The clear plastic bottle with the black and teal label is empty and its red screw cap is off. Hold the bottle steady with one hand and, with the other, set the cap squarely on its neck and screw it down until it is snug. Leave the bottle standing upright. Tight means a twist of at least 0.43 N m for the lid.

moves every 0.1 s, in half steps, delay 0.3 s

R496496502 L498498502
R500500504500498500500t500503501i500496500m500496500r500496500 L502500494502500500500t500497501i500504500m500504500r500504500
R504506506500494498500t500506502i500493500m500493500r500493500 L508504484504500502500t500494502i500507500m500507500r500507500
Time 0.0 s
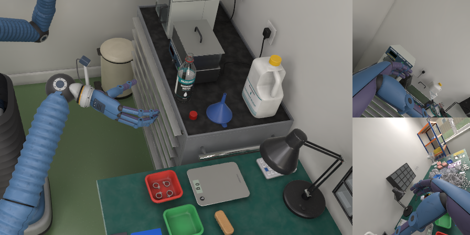C548 R500708455586518548548502412116t515473639i523611642m506611642r489611637e408755349 L450718644572511431432490427116t515527639i523389642m506389642r489389637e359828676

R512520510502488498500t500509502i500490500m500490500r500490500 L522510464510502504500t500491502i500510500m500510500r500510500
R520534516504482498500t500508502i500498500m500499500r500495500 L539518442514504504500t500490501i500510500m500510500r500510500
R528544522504476498500t500519503i500493501m500497500r500496500 L549524427518504506500t500491503i500511500m500511500r500511500
R532550524502474498500t500502500i500498500m500498500 L555528419520504506500t500491501i500511500m500511500r500511500
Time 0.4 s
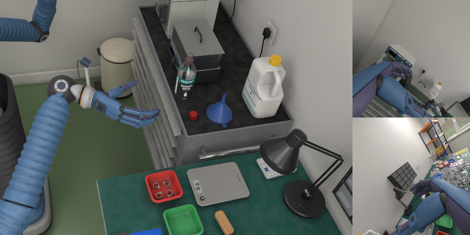C548 R501709456585518550551502414112t515478640i523605642m506606642r490606637e407756349 L451719641572513432432491427113t515522640i523395642m506395642r490394637e360827676

R532550524504472496500t500503501i500497500m500498500r500498500 L557530417522504508500t500489500i500511500m500511500r500511500
R530550526504472496500t500512501i499492500m500495500 L557530417522504508500t500488500i500510500m500511500r500510500
R530550526504472496500t500498500i500500499m500499500 L555528417522504506500t500496499i500510500m500510500r500510500
R532552526504472498500t500504500i500496500m500497500 L557530415522504506500i500505500m500505500r500505500
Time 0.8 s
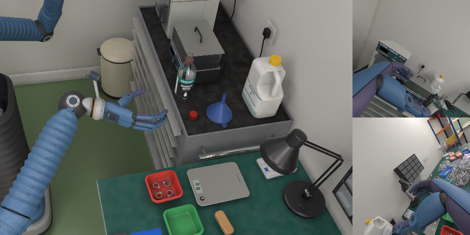C548 R507719461575515565565503424095t515489643i523599643m506601642r490601637e401757345 L463726625569526432430498428086t515509643i523409642m506409642r490408637e366824674

R534552526504470498500t500488498i501505500m500501500 L557530415522504508500t500496498i500505500m500505500r500505500
R534552528504472496500t500492498 L557528415522504508500t500493501i500504500r500504500
R534552528504472496500t500492498 L557528417522504506500m500503500r500503500
R534550528504472498500 L557530415522504506500t500495501
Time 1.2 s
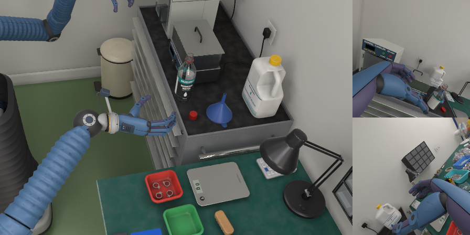C548 R514731468560512579579504439089t515493643i523595642m506598642r490600637e397758344 L475734607565541436428505431069t515503642i523419642m506419642r490419637e376820670

R534550528504472498500 L557530415522504508500i500502500m500501500
R534552528504472496500 L557528415522506508500t500491501i500505499m500503499e558472459
R534550528504472496500 L557530415522506508500t499500500i500499500m500501500e557470457
R534550530504472498500 L557530415522504506500t500501500i500498500m500499500e557472451
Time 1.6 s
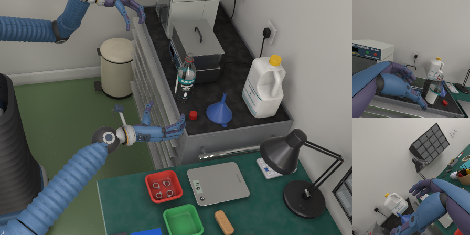C548 R521743474543508590590504457100t515484641i523599643m506599642r490600637e399762345 L488742588560555442425512435058t515496643i523423642m506423642r490422637e389815662

R528542526504478498500 L547524429518502504500
R520528518502484498500 L533516448514502504500
R512518514500488498500 L522510462510502504500
R510516514502488498500 L520506468508502502500
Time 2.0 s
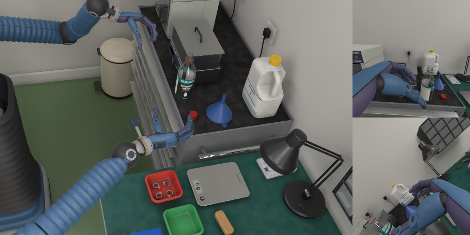C548 R527753480525505597597503475100t515484641i523599643m506599642r490600637e405767348 L500749572555566449422517439055t515494644i523424642m506424642r490422637e402809653

R512520514502490498500 L520510466508502502500
R514516512500490498500 L520510468508502502500
R510514512500492500500 L518508470508502502500e518488480
R510512510502492498500 L516506474506500502500e516486482
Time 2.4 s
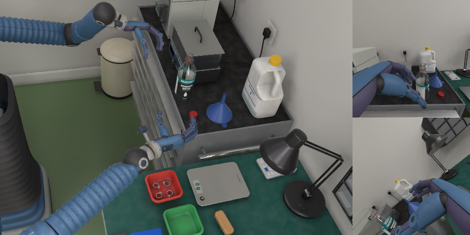C548 R530760483513502599599502487100t515484641i523599643m506599642r490600637e410765351 L507753562552573455421520442057t515495644i523423642m506423642r490422637e409805646

R508514510500492498500 L514506476506500502500
R508514510500492500500 L516506476506502502500
R506510510500492500500 L516506474506502502500
R508514512500492500500 L520510466508502502500
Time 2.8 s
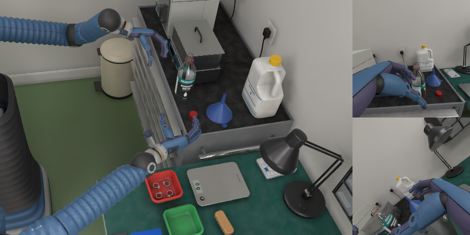C548 R533763485507501600600501493100t515484641i523599643m506599642r490600637e414758353 L511756555550576458420522444057t515495644i523423642m506423642r490422637e412802642

R512518514500488498500 L537518442514502504500
R514520516502488498500 L553528423520504506500e545468437
R510512508502492500500 L559534421522504506500e543464435
R502504504 L561540435522504506500e537470436
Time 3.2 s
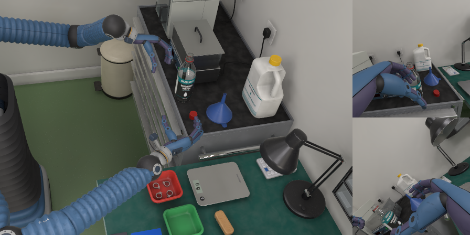C548 R535767488501501600600501499100t515484641i523599643m506599642r490600637e418752356 L516759548547579462418523447057t515495644i523423642m506423642r490422637e416800637

L562548459522504506500e527476446
R496496504 L566562481522504506500e518486458
L570568497522504506500e514490464
L570572505520504506500e512494466
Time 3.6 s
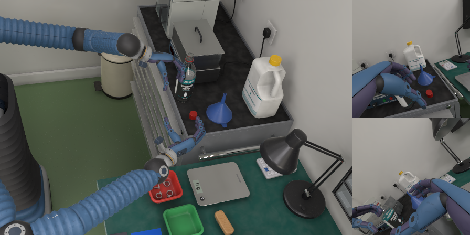C548 R537770489495500600600500505100t515484641i523599643m506599642r490600637e422749359 L530768533541587474415527454057t515495644i523423642m506423642r490422637e425793624

L562566505518504506500e512494466
L550554507516504504500e510494470
R496496502 L532534506510502502500
L516514504504500500500
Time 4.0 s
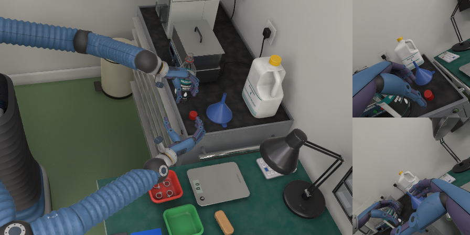C548 R537770489496500600600500504100t515484641i523599643m506599642r490600637e423750359 L544784533535593488412528461057t515495644i523423642m506423642r490422637e428790617

L506504502
hold
L498496502
hold
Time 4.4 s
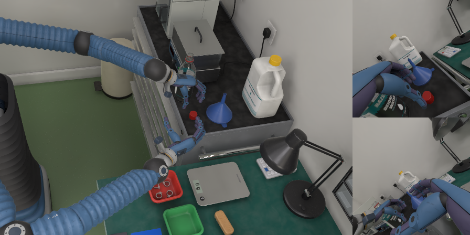C548 R537770489496500600600500504100t515484641i523599643m506599642r490600637e423750359 L551791533533594493411529464057t515495644i523423642m506423642r490422637e430789613

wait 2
R496492502 L496494502
R494492502 L494492504
hold
R496494502
hold
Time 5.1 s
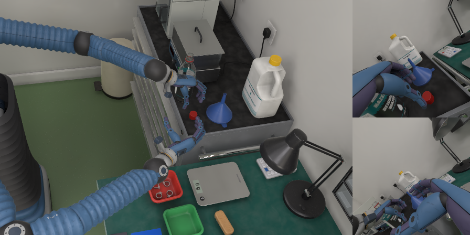C548 R537770489496500600600500504100t515484641i523599643m506599642r490600637e422749359 L551791533534594493411529464057t515495644i523423642m506423642r490422637e430789613

R498496502
L498496500502500502500t500498500i500501500m500501500r500501500
L500500500502500506500t500497501i500502500
L504508500502500512500t499500500i500501500
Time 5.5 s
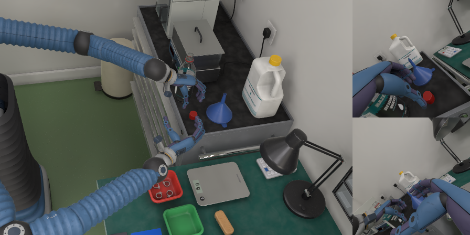C548 R536769489496500600600500504100t515484641i523599643m506599642r490600637e422749359 L551791534534594493412529464057t515495644i523423642m506423642r490422637e429789614

L510520500504500520500t499500500
L514528496506500528500t500501499e521468452
L516532496508500532500e523450450
L514532498506500530500t500499500i500502500m500502500r500502500e521444454
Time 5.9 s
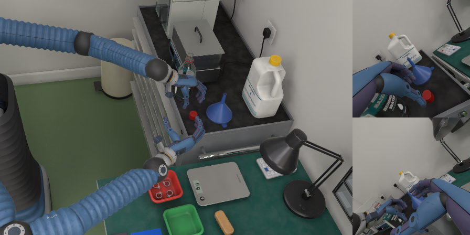C548 R536769489496500600600500504100t515484641i523599643m506599642r490600637e422749359 L551792534529596494410525464054t515493644i523425642m506424642r490423637e430788612

L508530498504500524500t500498500i500501500m500501500e514452462
L504532500504500514500t500496501i500502500m500501500r500506500e510464474
L502530502502500506500t500498500i500502500m500502500r500502500e506476488
L500522504t500496500i500505500m500505500r500504500e504482496
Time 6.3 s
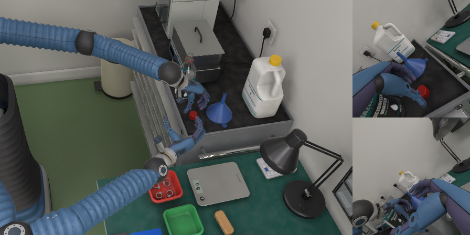C548 R537769489496500600600500504100t515484641i523599643m506599642r490600637e422750359 L554800533507600499407506465054t515493644i523425642m506424642r490423637e434779604

L498514502t500493500i500508500m500508500r500505500e502486496
L496506500t500495500i500506500m500510500e502490492
L496500500t500495500i500505500m500505500r500505500
Lt500499500i500501500m500501500r500505500
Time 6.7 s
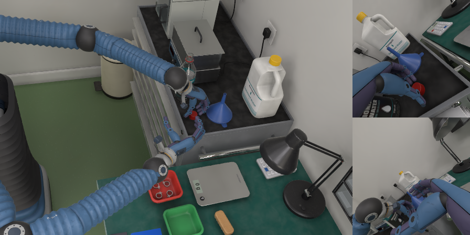C548 R536770489496500600600500504100t515484641i523599643m506599642r490600637e422750359 L554807533500600500406500465047t515490644i523428642m506427642r490428637e436772603

Lt500495500i500502499r500505500
hold
hold
L498490502t500497500e504492488
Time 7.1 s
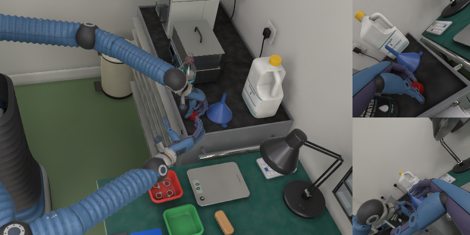C548 R536769489496500600600500504100t515484641i523599643m506599642r490600637e422749359 L554808533500600500406500465037t515485644i523433642m506434642r490435637e435771604

L498482502e504478492
L498464502500498500500e506460490
L496444504500494500500e506442490
L494424506500488500500e506414488
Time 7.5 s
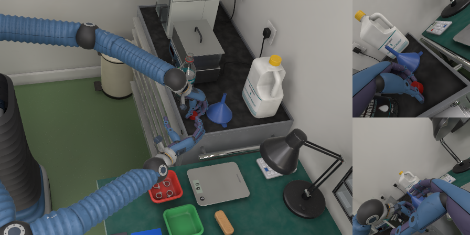C548 R536769489496500600600500504100t515484641i523599643m506599642r490600637e422749359 L554808533500600500406500465036t515483644i523432642m506433642r490438637e436770604

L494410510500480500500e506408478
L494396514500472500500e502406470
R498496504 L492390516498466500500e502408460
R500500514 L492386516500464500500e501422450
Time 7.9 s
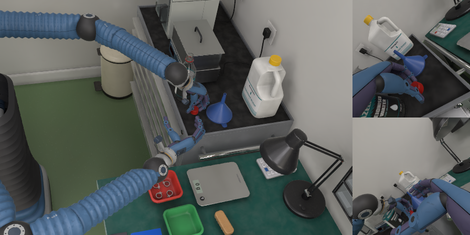C548 R536769489496500600600500504100t515484641i523599643m506599642r490600637e422750359 L554798533500600501408500460036t515483644i523432642m506433642r490438637e436757605

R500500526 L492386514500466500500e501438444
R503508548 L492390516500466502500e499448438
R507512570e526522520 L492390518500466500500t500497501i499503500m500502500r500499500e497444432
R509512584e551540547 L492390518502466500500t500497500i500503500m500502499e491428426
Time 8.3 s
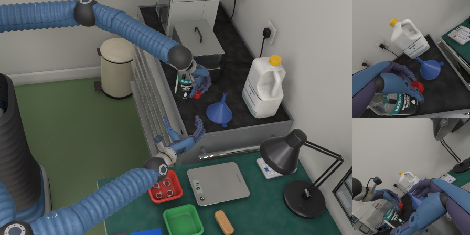C548 R537769490496500600600500504100t515484641i523599643m506599642r490600637e423750360 L553776536501600500420501440036t515483644i523432642m506433642r490438637e436737601

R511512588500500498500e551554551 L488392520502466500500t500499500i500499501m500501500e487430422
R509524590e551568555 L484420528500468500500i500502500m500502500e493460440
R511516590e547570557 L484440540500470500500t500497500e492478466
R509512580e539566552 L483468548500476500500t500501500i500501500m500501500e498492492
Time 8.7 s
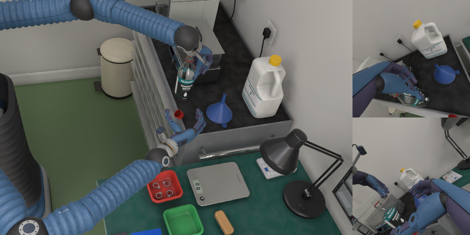C548 R539772503495500600600500505100t515484641i523599643m506599642r490600637e430755366 L552752540500600500438500422029t515479645i523436642m506435642r490437637e435722591

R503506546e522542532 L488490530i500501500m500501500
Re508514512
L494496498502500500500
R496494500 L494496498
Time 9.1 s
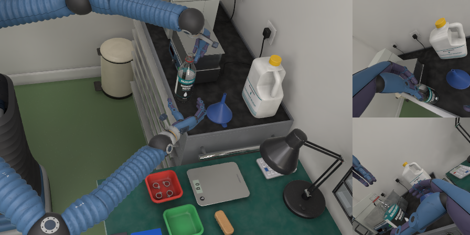C548 R541777522495500600600500505100t515484641i523599643m506599642r490600637e440769377 L549740547500600500456500410026t515478645i523437642m506437642r490437637e433715588

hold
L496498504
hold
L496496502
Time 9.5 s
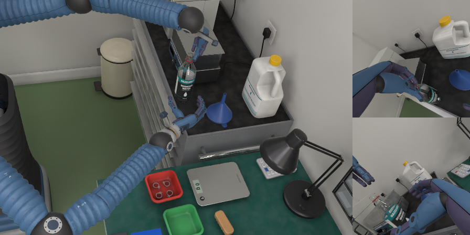C548 R541777523496500600600500504100t515484641i523599643m506599642r490600637e440771378 L549740548500600500457500409027t515480645i523438642m506438642r490437637e433715588

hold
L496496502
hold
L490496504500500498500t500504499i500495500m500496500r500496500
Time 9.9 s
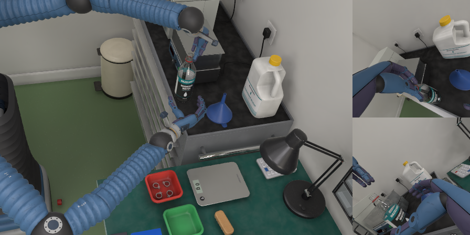C548 R541777523496500600600500504100t515484641i523599643m506599642r490600637e440771378 L549740548500600500457500410027t515480645i523438642m506438642r490437637e433715589

L478498504500500496500t500508499i500492500m500492500r500492500e498500518
L458498507498502492500t500511499i500490500m500490500r500490500e489486558
L434498511498504488500t500513499i500490500m500489500r500489500e481486594
L420496515498504486500t500509499m500493500r500493500e479490600
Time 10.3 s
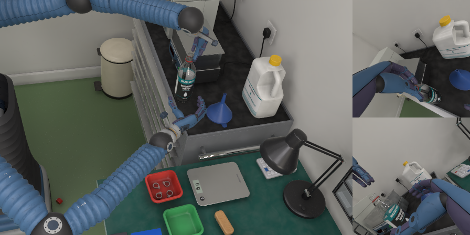C548 R541777523496500600600500504100t515484641i523599643m506599642r490600637e440771378 L548740548500600501457501410029t515481644i523437642m506437642r490436637e432715590

L424500513496502486500e475484584
L432500509496502488500e473478566
L434500507498502488500e475484558
L434500509498502488500e477496558
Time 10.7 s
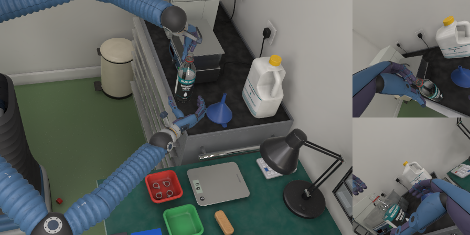C548 R541777523496500600600500504100t515484641i523599643m506599642r490600637e440771378 L537741550509600500456504411054t515493644i523424642m506424642r490423638e428711610

L434502511498504490500e475492554
L434504511498504490500e469476546
L434502509498502488500e467474544
L424514511498502488500e471492550
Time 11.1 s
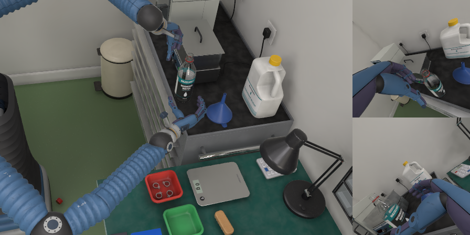C548 R541777523496500600600500504100t515484641i523599643m506599642r490600637e440771378 L525741551519598499455507411055t515493644i523423642m506423642r490422638e421706625

L410534511498504488500e473510560
L414548509498504488500e481522552
L436548505498502492500e492526536
L454546501498502498500e500526520
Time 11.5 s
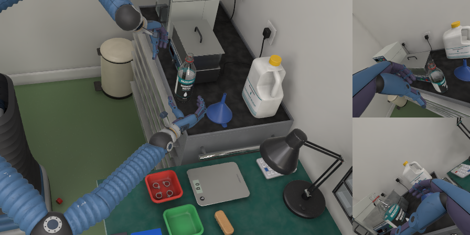C548 R541777523496500600600500504100t515484641i523599643m506599642r490600637e440771378 L510744554529596497454511412055t515493644i523423642m506423642r490422638e413701637

L460544502498502498500e502524514
L460546502
L462548502
L462552502500500498500
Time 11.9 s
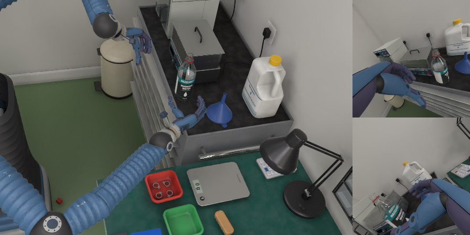C548 R541777523496500600600500504100t515484641i523599643m506599642r490600637e440771378 L497753555535593495453514413055t515493644i523423642m506423642r490422638e410705647

L464552502500502498500e506528508
L464552502e506526506
L464552500500502498500e508528504
L464552500e508528504
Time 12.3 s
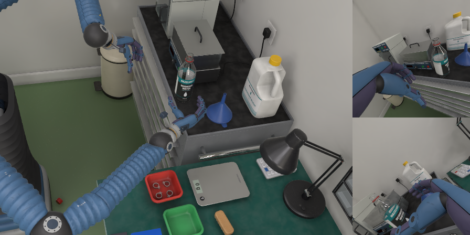C548 R541777523496500600600500504100t515484641i523599643m506599642r490600637e440771378 L488765554537593495452514413055t515493644i523423642m506423642r490422638e410710650

L464552502e508528504
L464552502500500498500
L464550502
L462552502500502498500
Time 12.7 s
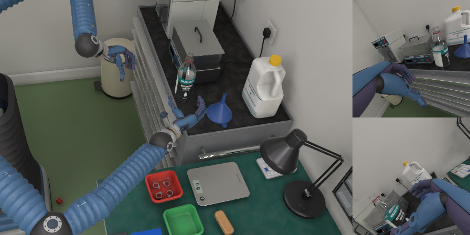C548 R541777523496500600600500504100t515484641i523599643m506599642r490600637e440771378 L481777554538592494451515414055t515493644i523423642m506423642r490422638e410715652

L464554502e508532504
L464552500e510528498
L466552498498500498500e512534498
L468550500e510532498
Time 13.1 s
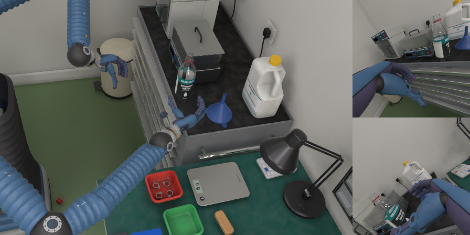C548 R541777523496500600600500504100t515484641i523599643m506599642r490600637e440771378 L474789554540592494451516414055t515493644i523423642m506423642r490422638e411721654

L466554500
L468558500
L474554498500498502500e514536494
L474554498e514536490
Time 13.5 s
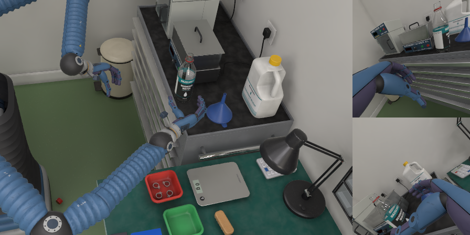C548 R541777523496500600600500504100t515484641i523599643m506599642r490600637e440771378 L468799554541591493451516414055t515493644i523423642m506423642r490422638e413727654

L474554498500498502500e514542488
L476556496498496502500e514544490
L478560496498496504500e514548488
L482558494498496504500e514546484
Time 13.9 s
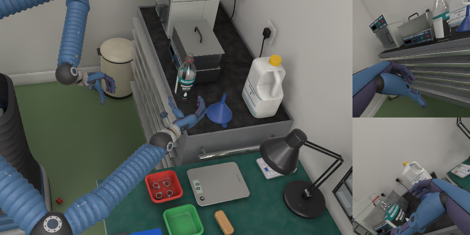C548 R541777523496500600600500504100t515484641i523599643m506599642r490600637e440771378 L462812553540591493451515414055t515493644i523423642m506423642r490422638e416735653

L482558496500494504500e514550486
L480558496500494504500e514548482
L482558496498494504500e512544482
L482558494498494504500
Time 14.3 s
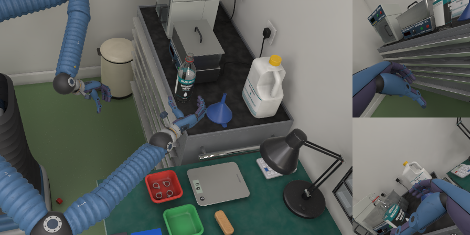C548 R541777523496500600600500504100t515484641i523599643m506599642r490600637e440771378 L457826552538592493453513413055t515493644i523423642m506423642r490422638e418744650

L482558496498494504500
L482558496498496506500
L482560494498496506500e500566490
L482560494500494504500
